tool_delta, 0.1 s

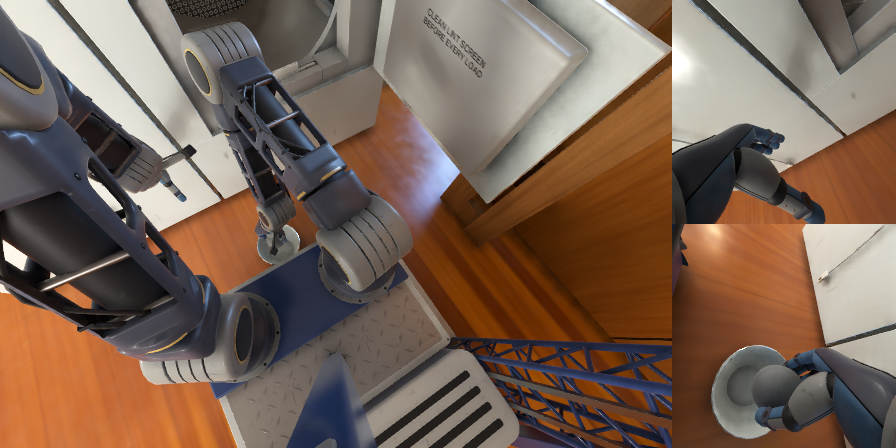R -188 828 273, 29 95 -9, -91 31 27, 46, tips 13 10 105, 18 69 105, 3 69 105, -10 63 102. L -380 558 310, 6 100 -5, 76 -8 -65, 81, tips 13 10 103, 18 -89 104, 3 -89 105, -11 -90 102. Camera 975, 0 93 36, 100 0 0

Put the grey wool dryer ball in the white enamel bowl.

R500514539493500499485t501507500i500495500m500497500r500500500 L500500500
